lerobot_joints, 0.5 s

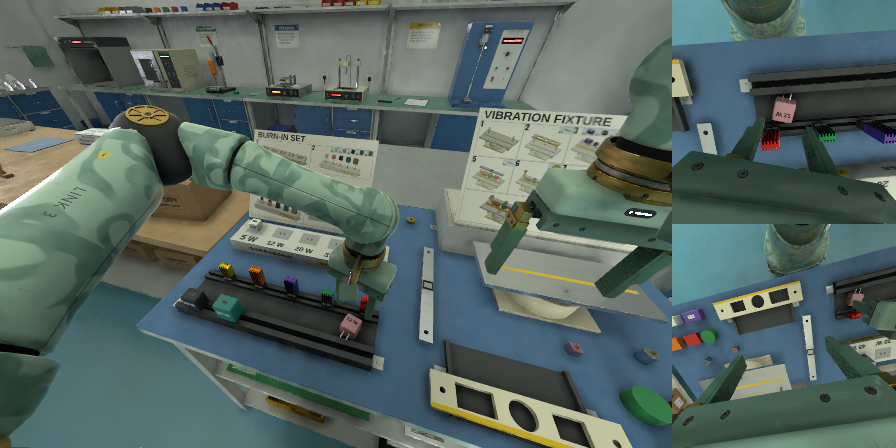R joints 137 43 -103 115 -96 110 -147, 413 -175 238, 0 0 -100, 0 100 0, 110. L joints 114 19 -112 106 129 -86 90, 422 57 48, -10 3 -99, 29 96 0, 52. Torso joints 271. Base. Camera 176 24 454, 74 22 -63, 28 -96 0
{"right_j1.pos": 137.1, "right_j2.pos": 43.3, "right_j3.pos": -103.2, "right_j4.pos": 115.3, "right_j5.pos": -96.5, "right_j6.pos": 110.3, "right_j7.pos": -146.7, "right_grip.pos": 100, "left_j1.pos": 114.3, "left_j2.pos": 18.9, "left_j3.pos": -111.8, "left_j4.pos": 106.4, "left_j5.pos": 129.0, "left_j6.pos": -86.2, "left_j7.pos": 90.0, "left_grip.pos": 48, "t1.pos": 270.7, "forward.pos": 0.0, "left.pos": 0.0, "turn_left.pos": 0.0}

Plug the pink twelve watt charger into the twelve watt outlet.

{"right_j1.pos": 137.1, "right_j2.pos": 43.2, "right_j3.pos": -103.2, "right_j4.pos": 115.3, "right_j5.pos": -96.5, "right_j6.pos": 110.3, "right_j7.pos": -146.6, "right_grip.pos": 100, "left_j1.pos": 113.0, "left_j2.pos": 19.0, "left_j3.pos": -112.6, "left_j4.pos": 107.8, "left_j5.pos": 126.8, "left_j6.pos": -84.7, "left_j7.pos": 91.0, "left_grip.pos": 48, "t1.pos": 270.7, "forward.pos": -0.1, "left.pos": 0.0, "turn_left.pos": 0.0}
